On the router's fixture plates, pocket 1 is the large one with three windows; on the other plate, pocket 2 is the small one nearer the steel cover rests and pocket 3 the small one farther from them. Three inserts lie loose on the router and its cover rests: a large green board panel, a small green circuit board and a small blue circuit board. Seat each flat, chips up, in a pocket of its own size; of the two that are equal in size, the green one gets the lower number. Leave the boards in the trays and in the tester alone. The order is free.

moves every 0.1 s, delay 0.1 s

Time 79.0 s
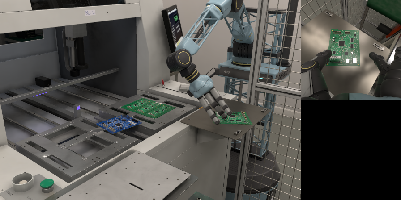C521 R578629560567574494492499400115t500429676i530625657m500568678r470623659e595520640

R521495510e506483513
R515497507500499501500e504489509
R508499503
hold
hold
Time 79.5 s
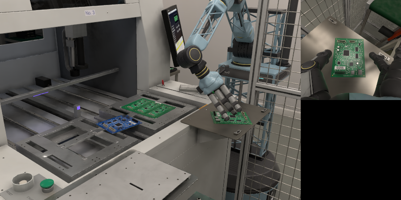C521 R587627564566575495493499400115t500429676i530625657m500568678r470623659e598512646

hold
hold
R500506500
R500513500500500499500
R499516500
R499514500
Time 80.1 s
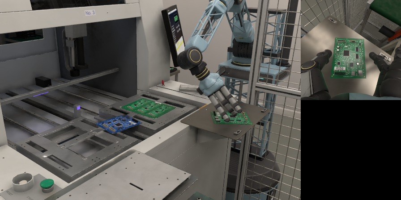C521 R587630564567574495493499400115t500429676i530625657m500568678r470623659e597513645

R500508501
hold
hold
hold
hold
R499503500
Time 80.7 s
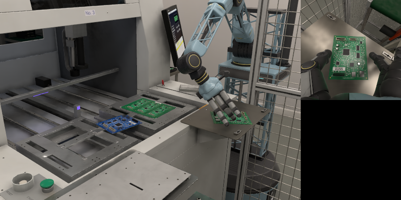C521 R587634564567574495493499400115t500429676i530625657m500568678r470623659e596515644

R499507501
R499509501
R499508500
R499507500
R500506500
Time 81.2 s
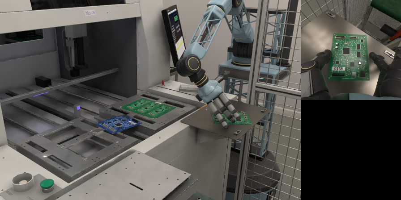C521 R587637564567574495493499400115t500429676i530625657m500568678r470623659e595517643

R500504501
R500503500499500501500
hold
Rr500502498
Rt500501500
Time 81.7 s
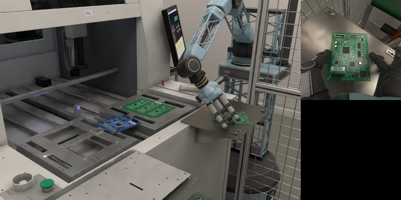C521 R587639564566574494493499400116t500429676i530625657m500568678r470623659e595517643

hold
Rt500502500m500499500
Rt500506500m500496500
Rt500509500m500492500
Rt500512500m500490500
Rm500489500
Rt500508500m500490500
Rt500495500m500495500
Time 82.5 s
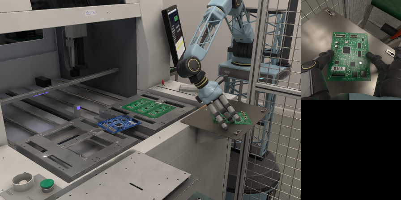C521 R586639564566575495493499400095t500438676i530625657m500556678r470623659e595517643

Rm500495500
Rt500505500i500498502m500490499r500501499
Rt500516500i500493506m500478497r500497502
Rt500524499i500493506m500470495r500493505
Rt500523498i500492506r500491507
Rt500502500i500505496m500517502r500506494
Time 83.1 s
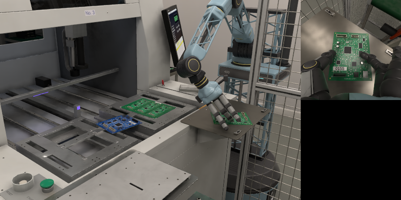C521 R586638564566575494493499400064t500446676i530620661m500534676r470619662e595517643

Ri500507494m500525504r500509492
Rt500490501r500510491
Rt500492500r500509491
Rt500493500i500503497r500504496
R500500500t500494500
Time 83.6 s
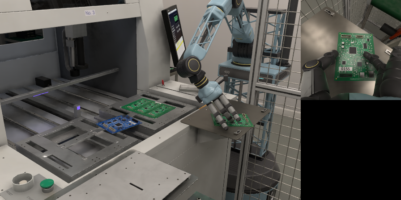C521 R586638564566575494493498400077t500449676i530621660m500549678r470622660e595517643

Rr500503497
Rr500504496
Rt500501500r500505495
Rt500501500i500504496m500502500
Rt500497500m500506500r500506494
Rt500493500m500509500
Rt500490500m500511500r500505495
Rt500489500m500512500r500504497
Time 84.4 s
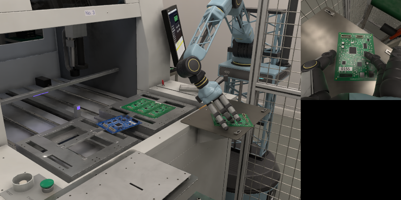C521 R586638564566575494493498400089t500442676i530622660m500555678r470621660e595517643

Rt500490500m500510500r500503497
Rr500504496
Rr500502498
Rr500501499
hold
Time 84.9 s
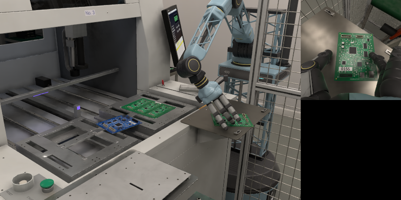C521 R586639564566575494493499400114t500431676i530622660m500568678r470625657e595517643

hold
hold
R500496501
R500493501
R500489501
R500488500
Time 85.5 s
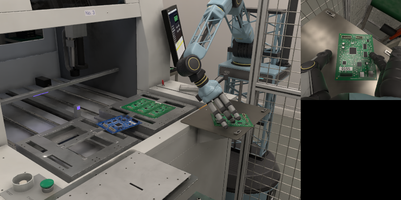C521 R586637564566575494493499400115t500430676i530622660m500568678r470625657e595516644

R500491500
hold
hold
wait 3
R500500498
R500501495
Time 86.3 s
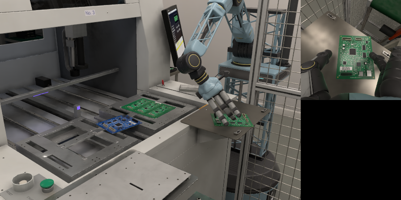C521 R586634564566575494493499400115t500430676i530622660m500568678r470625657e596515645

R500502494
R500502494
R500502495
R500503495
R500504495501500499500
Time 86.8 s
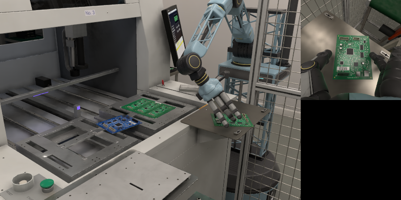C521 R586635561566575494493499400115t500430676i530622660m500568678r470625657e595517643

R500504496
R500504496
R500504496
R500505497
R500506497
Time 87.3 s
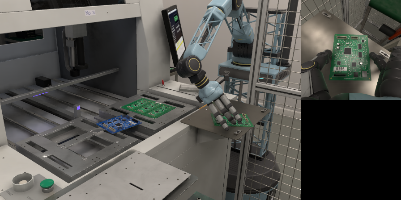C521 R586637559567574495493500400115t500430676i530622660m500568678r470625657e594520641

R500505498
R500505499
R500504500
R500500500
hold
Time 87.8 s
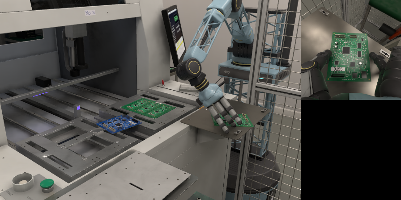C521 R586639558567574495493500400115t500430676i530622660m500568678r470625657e594521640

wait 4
R500501501
hold
Rr500499501
R500502500
hold
hold
Rt500504500i500503497m500497500
Rt500508500m500493500
Rt500511500m500490500r500500501
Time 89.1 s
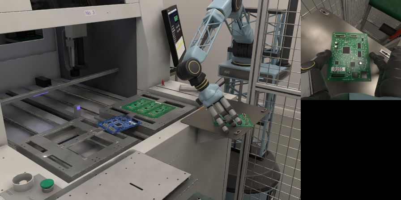C521 R586639558567574495493500400113t500430676i530622660m500567678r470625656e594521640

Rt500512500m500489500
Rm500489500
Rt500508501m500501500
Rt500502501i500502498m500490500r500498502
Rt500510501i500499501m500479499r500495505
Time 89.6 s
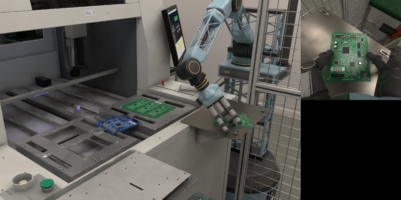C521 R586639558567574495493500400099t500437676i530621660m500559678r470625657e594521640

Rt500516501i500495504m500470497r500491508
Ri500493506r500491508
Rt500517500i500492506
Ri500493505r500490508
Ri500495503r500489509
Rr500489509
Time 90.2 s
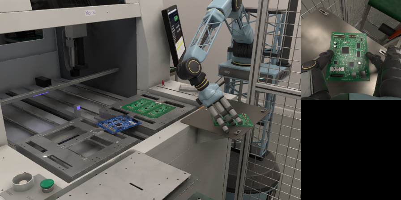C521 R586639558567574494493499400098t500435676i530610669m500556679r470620661e594521640

hold
Rr500508493
Ri500504497r500508493
Rr500508493
Ri500504497r500507493
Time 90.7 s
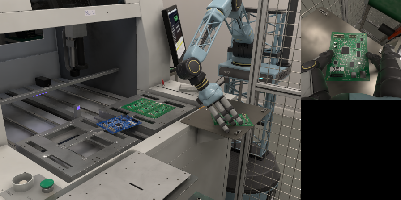C521 R586639558567574494493499400098t500435676i530602674m500557679r470622659e594521640

Ri500504497r500502498
Rm500482499r500498501
Ri500504497
hold
Ri500504498
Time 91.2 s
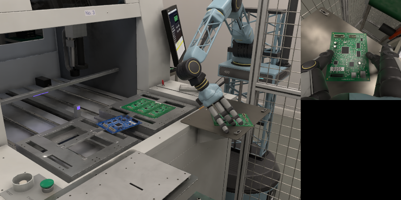C521 R586639558567574495493500400098t500436676i530599675m500557679r470623658e594521640

Rr500502498
Rr500503497
Ri500504498r500504496
Ri500504497m500483499r500505495
R501500500i500504497r500505495
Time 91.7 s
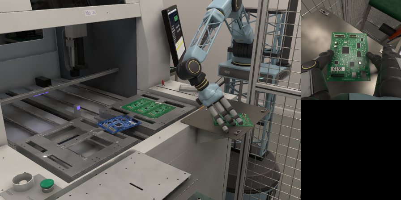C521 R586639558567574495493500400098t500436676i530602674m500558679r470623658e594521640

R500498500
R500494500
R500489500i500510493r500500501
R500485500i500510493
R500483500i500510493r500500499
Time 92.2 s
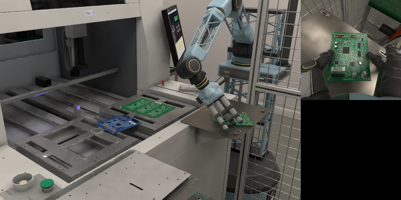C521 R586637558567574495493500400098t500438676i530608670m500559679r470624658e594520641

R500487500i500509493r500498501
R500492500i500508493r500497503
R500498500i500506494r500497503
hold
hold
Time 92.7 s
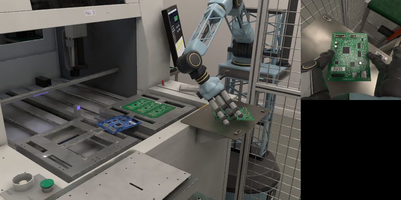C521 R586631558567574495493500400098t500438676i530622659m500559679r470621660e595518642

R493500499500503499500
R485500497500506499500
R475500494500510499500
R470500492500513500500
R464500491500516499500
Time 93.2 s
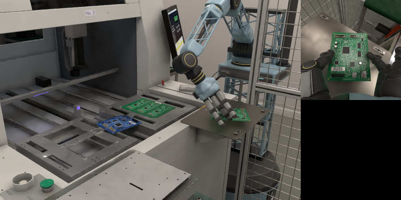C521 R581632557567573490485500401098t500438676i530623657m500559679r470619661e592519643

R459501490499518499500
R455501489499519499500e486507505
R455500489499520499500e487506504
R457500489499520499500
R456501489499520499500
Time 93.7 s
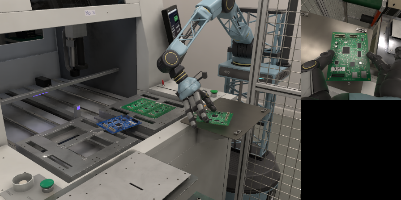C521 R560632551562572470456500410098t500438676i530624657m500559679r470619661e585523645

R456501489499520499500
R456501488499520500500
R456500488499520500500
R457500488498520500500
R457501488498520500500
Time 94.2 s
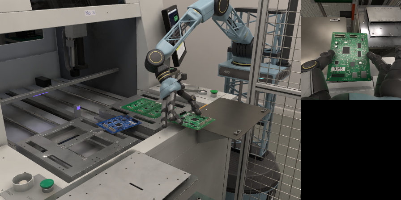C521 R537632545549571450428501431098t500438676i530624657m500559679r470619661e578526647

R457500489498520500500
R457500488499520500500e495507499
R457500488499520500500e496508497
R457501487498520500500e496509497
R457500487498520500500
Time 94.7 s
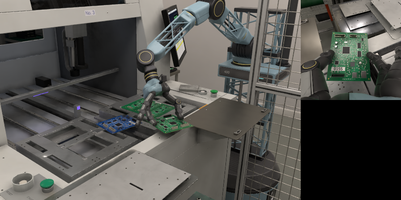C521 R515633538530570435409501459098t500438676i530624657m500559679r470619661e574531648

R457500488498520500500
R458500487498520501500
R457500487499520501500
R457499487499520501500
R458500486498520501500
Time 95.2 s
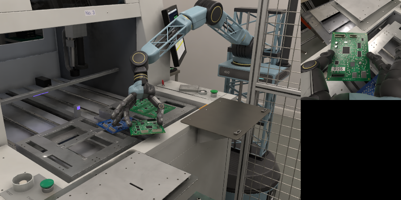C521 R492633532507569427400501492098t500438676i530624657m500559679r470619661e571537645

R458500486498520501500
R458501486498520501500
R457501486499520502500
R458501487499520502500
R460501487499519502500
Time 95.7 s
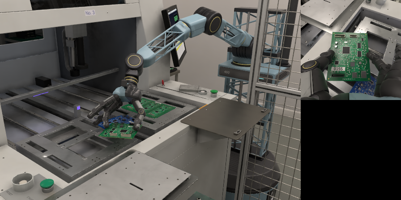C521 R469634525482567428403501526098t500438676i530624657m500559679r470619661e570548639

R463502487498518501500
R466503488498517502500
R471505489499514502500
R476506490499512502500
R479507493499511502500
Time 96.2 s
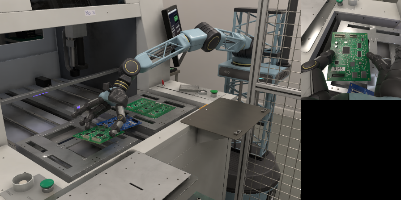C521 R451635520461566436415501552098t500438676i530624657m500559679r470619661e568568632

R484508494499509501500
R491508495499506501500
R495509497499505501500
R499504498
R500502499
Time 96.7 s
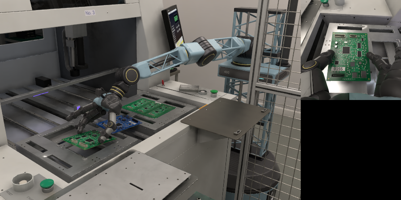C521 R443640517452566442423501564098t500438676i530624657m500559679r470619661e565584632

hold
hold
hold
hold
hold
hold
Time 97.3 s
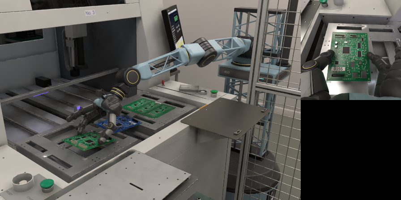C521 R443640517451565442424501565098t500438676i530624657m500559679r470619661e565584632

R499499501
hold
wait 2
R501501500500500501500
R501503501
R502505501
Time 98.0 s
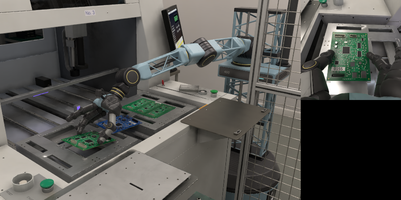C521 R443641517451565442424500565098t500438676i530624657m500559679r470619661e565584632

R501507501
R500507500
R500506500
R499504501
R500503500
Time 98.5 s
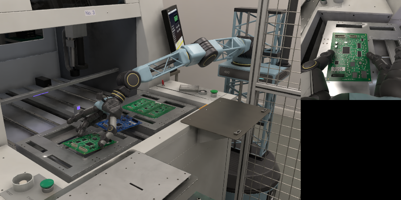C521 R443644518451565442424500565098t500438676i530624657m500559679r470619661e566584631

hold
hold
hold
hold
hold
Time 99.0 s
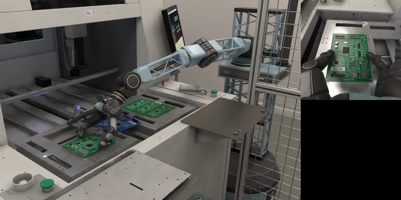C521 R443645517451565442424500565098t500438676i530624657m500559679r470619661e566585631

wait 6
R501500500
R501500500501500500500
R501501500
R500502500
R500503500
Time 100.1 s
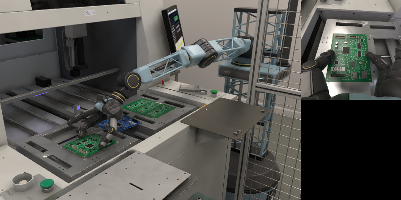C521 R443645518451565443424499565098t500438676i530624657m500559679r470619661e566585631

R500503500
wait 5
Rt500507500m500491500
Rt500499500m500500499
Rm500501500
Rm500501500
Rt500498500m500502500
Rt500497500m500502500
Rt500493500m500506500
Rt500489499i500501500m500508500r500503498
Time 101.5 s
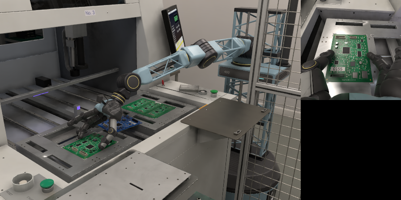C521 R443646518451565442424500565100t500437676i530624657m500561678r470619661e566586631

Rt500489499m500507500r500504497
Rt500492499m500506499r500504497
Rt500495499m500504499r500502498
Rt500501500m500504499
Rt500503500m500501500
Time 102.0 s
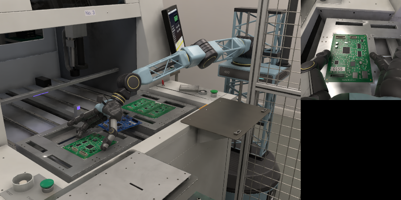C521 R443646517451565442424499565120t500426675i530625657m500570678r470623658e566586631

Rm500498500r500501499
Rt500503501
R500498500t500503501m500497500
Rt500503501
hold
Rt500501500
Rt500499500
Rt500499500
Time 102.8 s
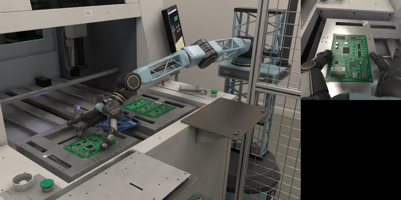C521 R443646517451565442424499565115t500430676i530625657m500568678r470624657e566586631

R500497500
R500493500
R501488503500501500500
R503485507501501500500
R507484514502502499500e519464491
R511486522503502498500
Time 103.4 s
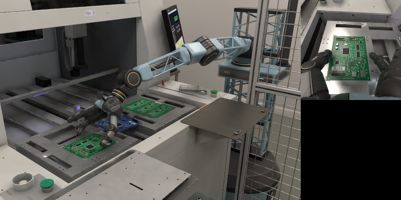C521 R444642519450565443424499565115t500430676i530625657m500568678r470624657e568580630

R515488529503503497500
R518490535503503497500
R520492540504504497500
R522493544505504496500
R522494546505504495500e525455506
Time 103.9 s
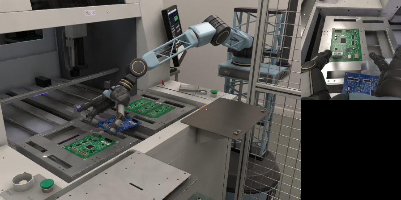C521 R451636534450569448427499569115t500430676i530625657m500568678r470624657e580554629

R521496545505504495500
R520498541505504496500
R517500536504503496500
R514502532503503497500
R511505527503503497500
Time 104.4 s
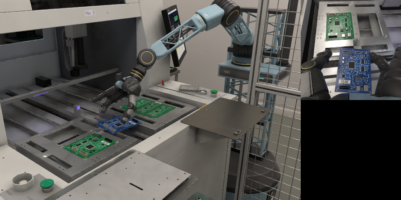C521 R462634555452575455432499573115t500430676i530625657m500568678r470624657e590533633

R510507521503502497500
R506509515
R503510510502501499500
R501507504501501499500
R501503500
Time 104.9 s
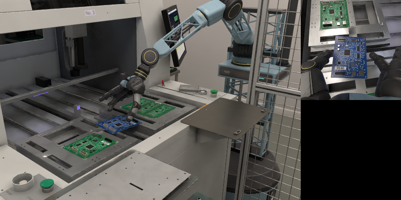C521 R466638565453578459434499575115t500430676i530625657m500568678r470624657e592528636

hold
hold
hold
R500504501
R500508501
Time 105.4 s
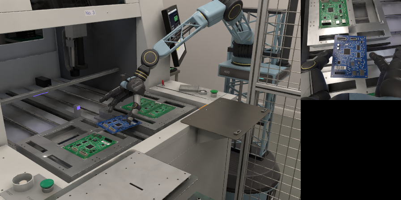C521 R467639565453579460434499576115t500430676i530625657m500568678r470624657e592529635

R500510501
R500509501
R500507501
R499506500501500499500
R500505500
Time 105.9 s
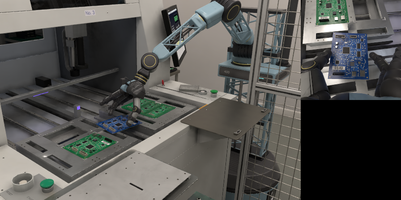C521 R467643566453579460435499576115t500430676i530625657m500568678r470624657e590530636

R500505500
R500504501
R500503500
hold
hold
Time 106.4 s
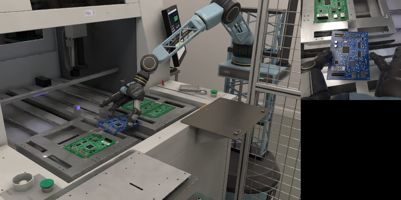C521 R467645566454579461434499575115t500430676i530625657m500568678r470624657e589531635

hold
Rt500503499m500495500
Rt500507500m500492501
Rt500510500m500489501
Rt500510500m500489500
Rt500508500m500489500
Rt500498500m500496500
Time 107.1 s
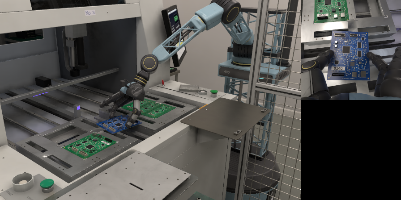C521 R467645566454579461434499575099t500437676i530625657m500560678r470624657e589531635

Rt500505501i500497503m500485500r500495504
R500500500t500512501i500493506m500475498r500493506
Rt500516500i500493506m500472497r500493506
Ri500492506r500492506
Ri500492506r500492506
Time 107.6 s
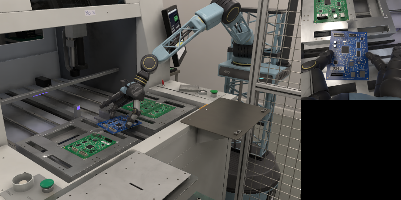C521 R466645566454579461434499576098t500435676i530619662m500556679r470620661e589532635

Ri500492506r500492506
Ri500492505r500492506
Ri500508494r500509492
Ri500509494r500509492
Ri500509493r500509492
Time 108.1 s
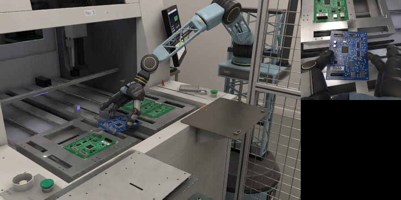C521 R467645566453580461434498576098t500435676i530610668m500556679r470618662e590532634

Ri500505495r500506495
Ri500507494r500502499
Ri500508494r500499501
hold
hold
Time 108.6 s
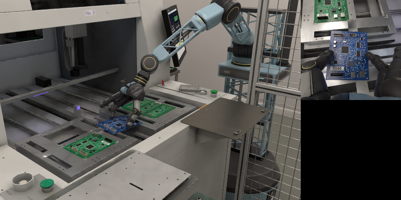C521 R467645566454579461434499575098t500435676i530625657m500556679r470627655e589532635

hold
hold
R500498500
R500495500
R500491500
R500488500
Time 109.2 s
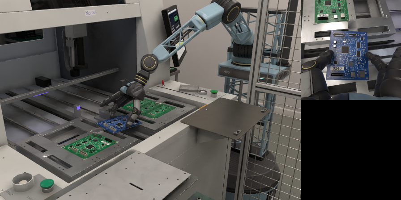C521 R467644566454579461434499576098t500435676i530625656m500556679r470623659e590531635

R500487500e506496500
R500486500e506496500
R500490501e504497500
Re502498500
hold
